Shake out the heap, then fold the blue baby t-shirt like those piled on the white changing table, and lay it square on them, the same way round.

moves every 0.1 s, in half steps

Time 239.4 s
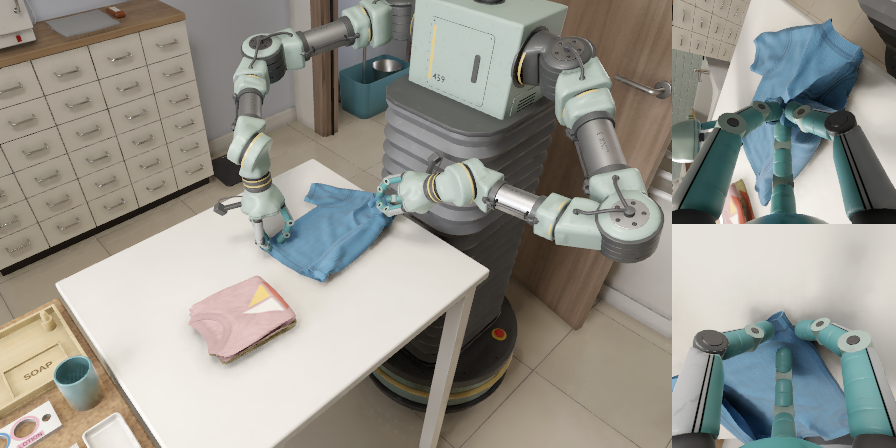C540 R459699469510599495524503597024t500481646i518510647m483510646e456622541 L524681483440557557580544540003t500509647i507495648m492494647e615638408

L531500482525496520500
Ri501500501 L528502485520498519500e548488504
L522506485518498519500e544502508
L519508485515498516500
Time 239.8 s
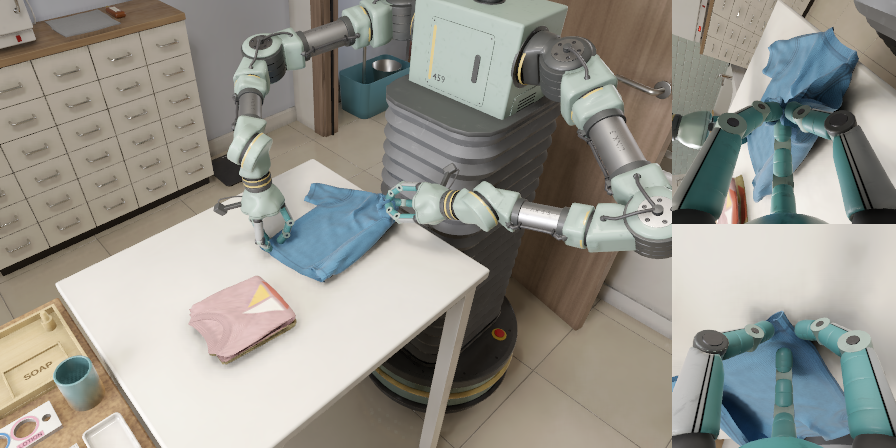C540 R459699469510599495524503597024t500481646i518510647m483510646e456622541 L529681480435543562575546547003t500509647i507495648m492494647e626636408

L519512485513498518500
L522514488513500518500
L525514488513502518500
L520510491510500515500
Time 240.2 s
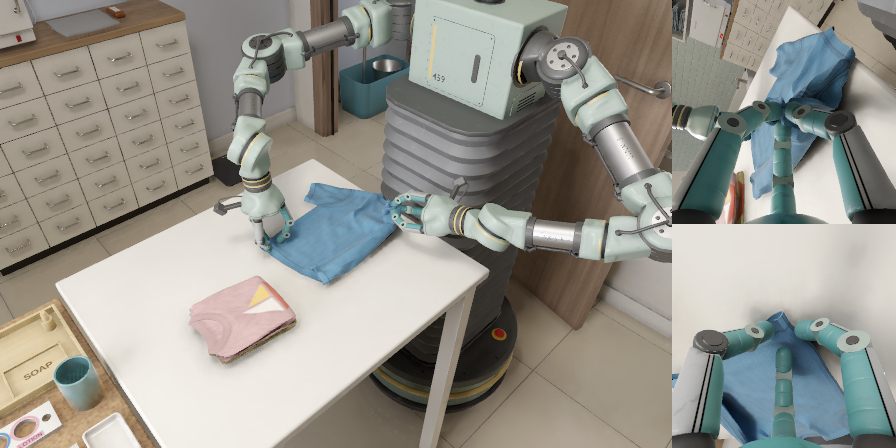C540 R459699469510599495524503597024t500481646i518510647m483510646e456622541 L532684477431530565570549552003t500509647i507495648m492494647e636646415

Ri501500501
hold
hold
hold
